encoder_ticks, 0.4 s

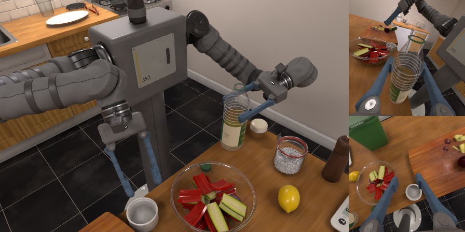R joints 126 71 -108 135 -135 100 -134, 482 -322 220, 56 -10 -82, -22 -97 -3, 52. L joints 36 31 -18 108 -97 108 -76, 423 69 201, -30 -92 -27, -95 27 14, 75. Camera 845 -486 728, -62 46 -63, 63 77 -6
3482,2857,817,3587,511,3190,526,52,2463,2403,1839,3274,939,3280,1188,75

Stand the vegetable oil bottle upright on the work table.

3483,2857,817,3587,510,3191,526,52,2439,2412,1854,3284,946,3267,1150,72
